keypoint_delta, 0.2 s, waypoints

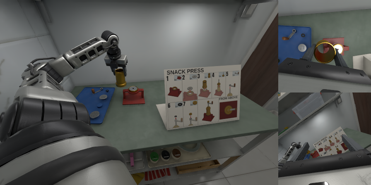R 361 14 54, 5 7 100, 95 31 -7, 110. L -118 267 567, 6 94 32, 98 0 -19, 58. Base. Head 50 36. Camera 1232, 0 59 81, 100 0 0

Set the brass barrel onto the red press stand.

R500500500 L505497500492499501508499499 E499500
